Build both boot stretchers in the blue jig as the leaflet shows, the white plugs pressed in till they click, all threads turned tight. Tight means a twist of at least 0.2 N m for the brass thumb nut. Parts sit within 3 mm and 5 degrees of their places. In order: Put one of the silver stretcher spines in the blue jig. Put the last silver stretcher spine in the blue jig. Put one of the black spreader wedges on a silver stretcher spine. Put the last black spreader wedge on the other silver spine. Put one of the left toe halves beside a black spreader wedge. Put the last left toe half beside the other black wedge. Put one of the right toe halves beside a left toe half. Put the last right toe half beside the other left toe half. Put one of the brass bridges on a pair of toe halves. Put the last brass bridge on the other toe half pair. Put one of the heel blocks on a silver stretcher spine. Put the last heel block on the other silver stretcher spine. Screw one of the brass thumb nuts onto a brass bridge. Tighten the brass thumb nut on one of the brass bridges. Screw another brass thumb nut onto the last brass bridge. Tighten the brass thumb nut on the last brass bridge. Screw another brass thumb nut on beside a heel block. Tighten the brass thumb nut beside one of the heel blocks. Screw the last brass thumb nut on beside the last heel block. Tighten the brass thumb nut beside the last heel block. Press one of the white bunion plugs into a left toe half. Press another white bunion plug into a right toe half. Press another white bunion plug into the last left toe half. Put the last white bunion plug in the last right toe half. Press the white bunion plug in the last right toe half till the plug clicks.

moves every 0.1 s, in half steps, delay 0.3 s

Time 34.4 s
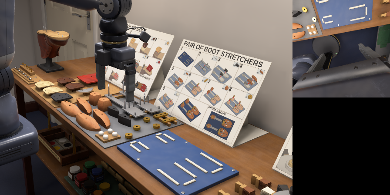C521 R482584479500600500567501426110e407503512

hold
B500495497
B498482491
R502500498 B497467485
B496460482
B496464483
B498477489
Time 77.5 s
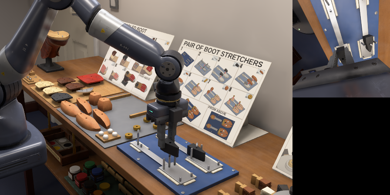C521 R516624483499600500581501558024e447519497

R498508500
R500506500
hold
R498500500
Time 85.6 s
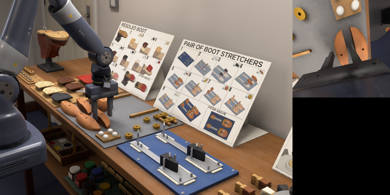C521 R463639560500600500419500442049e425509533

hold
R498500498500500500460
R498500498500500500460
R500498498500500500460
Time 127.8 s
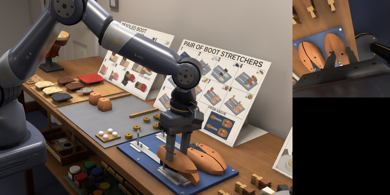C521 R522624466491599494419489442037e454526490

hold
R498504502
R498508500
R498510500
R498506500
R500506500
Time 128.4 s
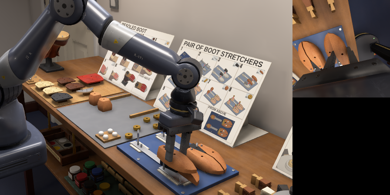C521 R522625466491599494419489442037e455527490

R500504500
hold
hold
R498502500
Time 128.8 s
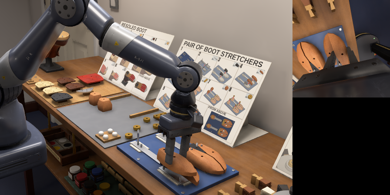C521 R522627466491599494419489442037e455528490

R498508500
R498512500
R498512500
R498510500
R498508500
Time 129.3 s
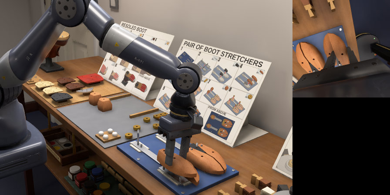C521 R522629466491599494419489442037e456528490

R498504500
hold
hold
R498500500500500500510
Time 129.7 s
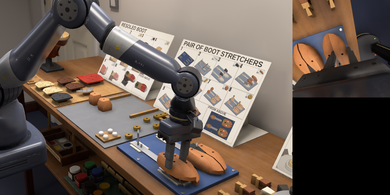C521 R522630466491599494419489442037e456529490

hold
hold
hold
hold
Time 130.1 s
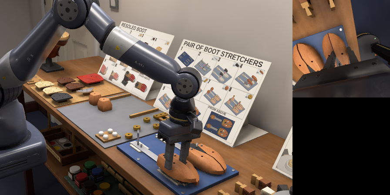C521 R522631466491599494419489442047e456529490

hold
R499486508
R500472522500500500527
R501468555500500498500
R500474587502500498500
R499484606502500498500
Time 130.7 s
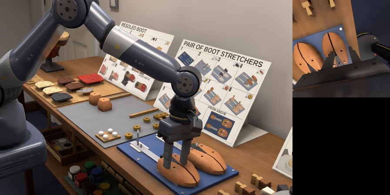C521 R522628468491599494419489442047e456527491

R500490609502500498500
R500494611503500495500
R500494611
R500494611504500497500
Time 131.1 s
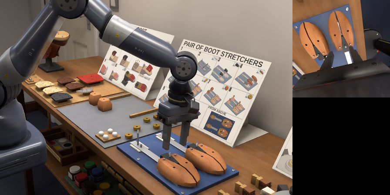C521 R522624492493600495419491442066e453523501

R500492611504500497500
R500492609504500497500
R500492609504500497500
R500494609503500495500
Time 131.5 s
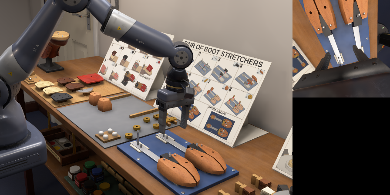C521 R523623513495600497419494442074e452522512

R500494609
R500498611504500497500
R502508607505500495500
R501536593
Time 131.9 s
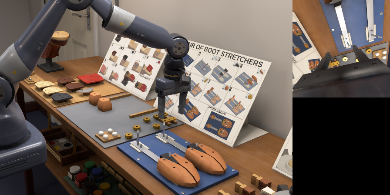C521 R523622540498600498419497442074e451522522

R500556573
R501556540
R500542514
R498522502
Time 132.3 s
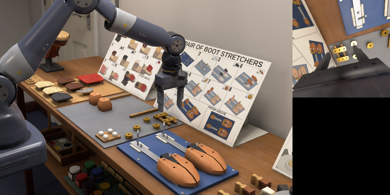C521 R523629557500600500418499442074e454528532

hold
hold
R500498498
hold
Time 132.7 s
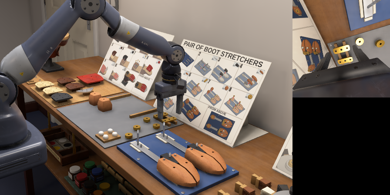C521 R523635559500600500418500442074e456531534

hold
R499498496
hold
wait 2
R498508500
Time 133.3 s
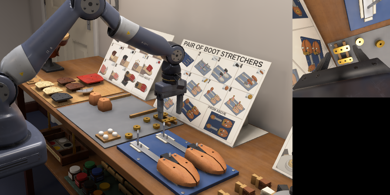C521 R524635559500600500418500442074e456531533

R498516500
R498520498
R498516498
R498510498
hold
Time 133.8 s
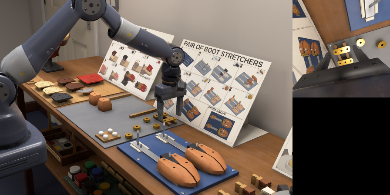C521 R524638559500600500418500442074e457532534

hold
R498498500500500500460
R498498500500500500460
R500498498500500500460
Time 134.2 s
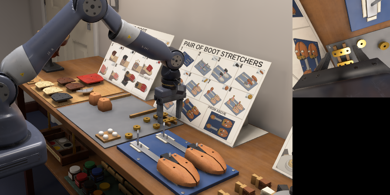C521 R523639559500600500418500442073e458532534

R500498498500500500460
R498498498500500500490
R498498500500500500490
R498498500500500500490
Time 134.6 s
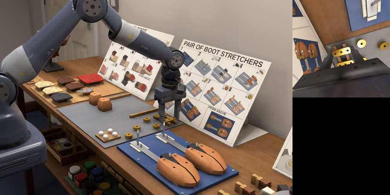C521 R523639559499600500418499442057e458532534

hold
R500498498
hold
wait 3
R498482498
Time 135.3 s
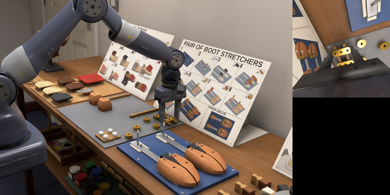C521 R524639559499600500418499442057e458533534

R499466492
R507452468
R514450439
R520462416
R522480403
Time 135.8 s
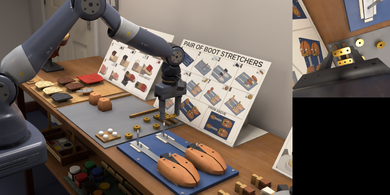C521 R525632555500600500418500442057e456530532

R525490396
R525490396
R524490399
R524490401
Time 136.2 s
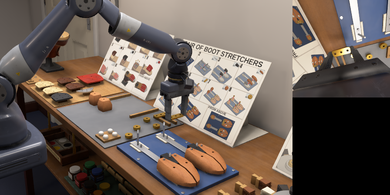C521 R529628537499600500418500442057e457527522

R526490398
R526492398
R524494403
R521496409
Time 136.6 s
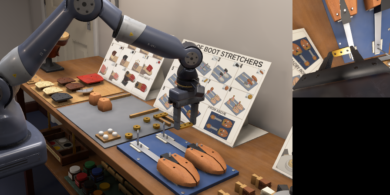C521 R535626515499600500419500442057e459529511

R515502433
R508510462
R503508483
hold
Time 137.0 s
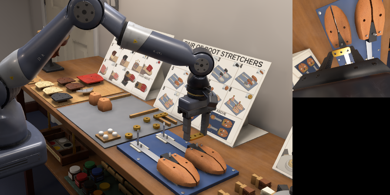C521 R540626495499600501418500442057e462533503

R498498500
hold
hold
hold
R498498502
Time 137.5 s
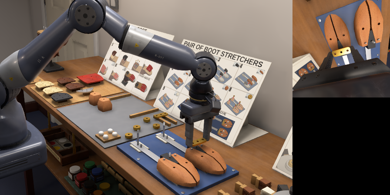C521 R540627494499600500418500442057e463534502

R496498503
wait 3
R498502500
R498506500
R498508500
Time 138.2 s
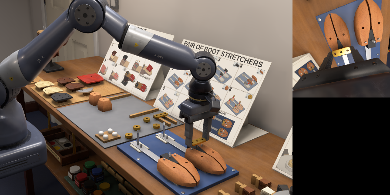C521 R540627494499600500418500442057e463534502

R498508500502500500500
R498508500
R498508500
R500504500
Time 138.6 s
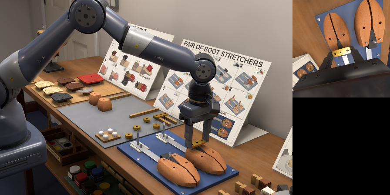C521 R540629494499600501418500442057e463534502

hold
R498498500
R496500501
R498500500
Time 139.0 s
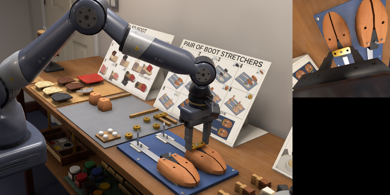C521 R540630494499600501418500442057e464535502

hold
hold
R496498499
R498498498
R500500500
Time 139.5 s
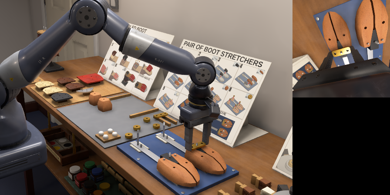C521 R540631494499600501418500442057e464535502

R498502500
R498502500
hold
R498500500
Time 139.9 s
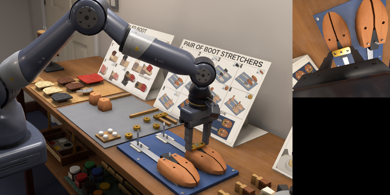C521 R540631494499600501418500442057e464535501

hold
hold
R498498500500500500510
hold
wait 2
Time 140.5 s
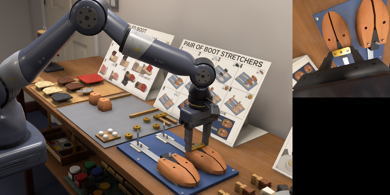C521 R540631494499600501418500442060e464535502

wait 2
R498484502
R496468511500500500503
R485462541
R474464573
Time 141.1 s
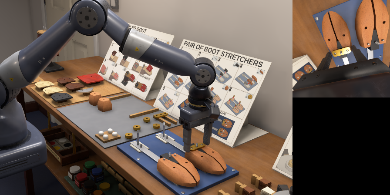C521 R540630495499600501418500442067e464535502

R469478594
R466490601
R464498603
R464498603500500500500
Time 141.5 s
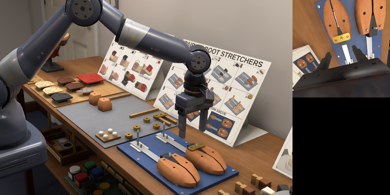C521 R536624508499600501418500442070e459528508

R466498601
R466498603
R466500603
R466500601
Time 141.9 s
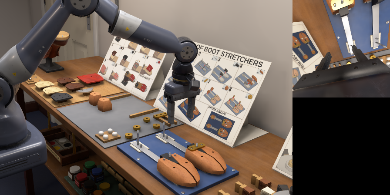C521 R528623534499600500418500442070e454524519

R466500601
R466508599
R470528588500500500500
R474548575
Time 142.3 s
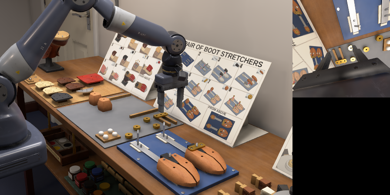C521 R521624553499600500418500442070e451524529

R485550545
R493538517
R498520502
hold
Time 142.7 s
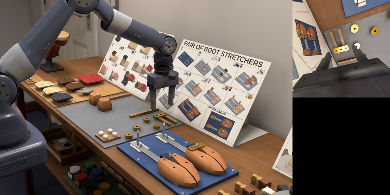C521 R516632569499600499418499442070e452528538

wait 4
R499500496
hold
hold
hold
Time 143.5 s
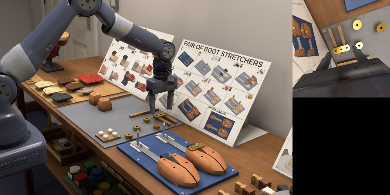C521 R516635570499600500418499442070e452529539

R500506498
R500514498
R498518498
R498516498
hold
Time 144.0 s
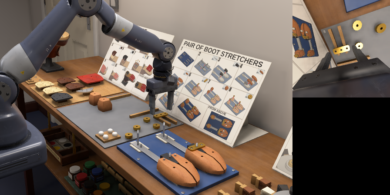C521 R516637569499600500418499442070e453530539

hold
R500498500500500500460
R500498500500500500460
R498500498500500500460
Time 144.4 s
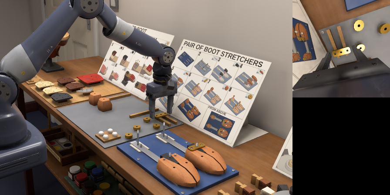C521 R516639569499600500418499442070e454531539

R498498498500500500460
R498498498500500500490
R500498498500500500490
R500498498500500500490
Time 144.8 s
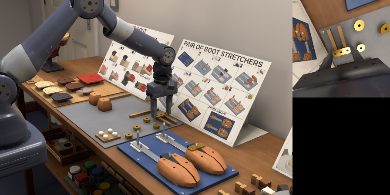C521 R516639569499600500418499442057e454531539

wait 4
R498482498
R497462494
R498438476
R500426453
R502438425
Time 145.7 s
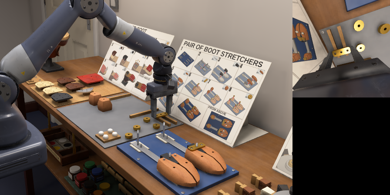C521 R516637569499600500418499442057e453529538

R502462404
R502482392
R504494390
R504498388
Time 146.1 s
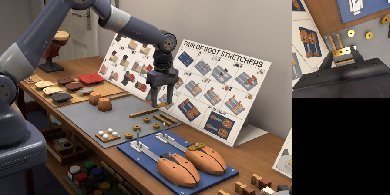C521 R517624557499600500418499442057e448521529

R502498390
R502498390
R504498390
R502500392
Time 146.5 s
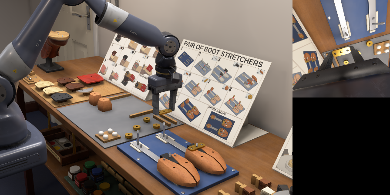C521 R517622533499600500418499442057e447518518

R502500390
R502498390
R502498392
R503504394
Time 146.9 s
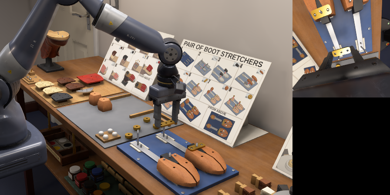C521 R518622510499600500418499442057e447518508

R504510402
R502516429
R499518460
R499512484
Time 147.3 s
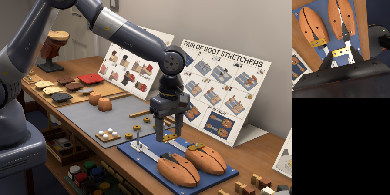C521 R519624484499600501418500442057e449520498

hold
hold
hold
hold
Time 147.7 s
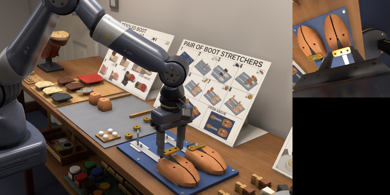C521 R519626478499600500418499442057e450521495

hold
R499498504
hold
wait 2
R498504500500498500500
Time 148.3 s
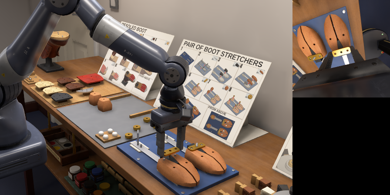C521 R519626479499600500418499442057e450521495

R498508500
R498510500502500502500
R498508500
R500508500500500500500
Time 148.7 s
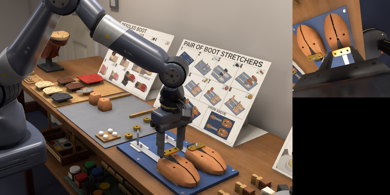C521 R519627479499600500419499441057e450522495

R498508500
R500504500
hold
R498500500
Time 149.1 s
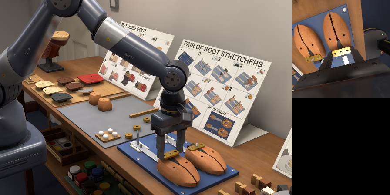C521 R519630479498600501419499441057e451523495

R496500503
R498500502
hold
hold
